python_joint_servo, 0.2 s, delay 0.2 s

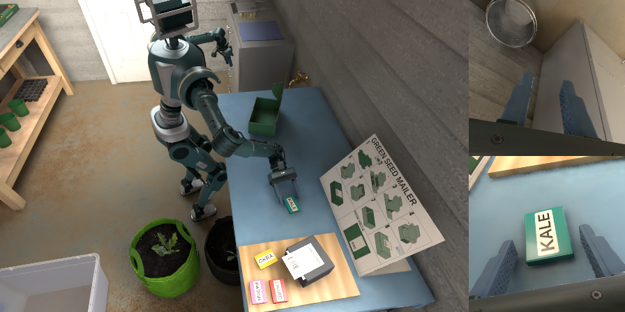R joints 76 99 -116 107 22 -87 -47, 224 -695 18, -12 -88 -46, -99 14 0, 69. L joints 32 58 -30 124 55 -98 51, 429 295 62, 31 3 -95, -13 99 -1, 30. Torso joints 390. Base. Camera -243 -1124 975, 29 58 -76, 89 -45 0
right.servo_j([1.324, 1.726, -2.024, 1.867, 0.377, -1.515, -0.827])
right.gripper.move(0.069)
left.servo_j([0.559, 1.005, -0.528, 2.156, 0.968, -1.709, 0.890])
left.gripper.move(0.030)
torso.move(0.390)
base.move(0.000, 0.000, 0.000)

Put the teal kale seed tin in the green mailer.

right.servo_j([1.330, 1.746, -2.009, 1.872, 0.397, -1.494, -0.855])
right.gripper.move(0.076)
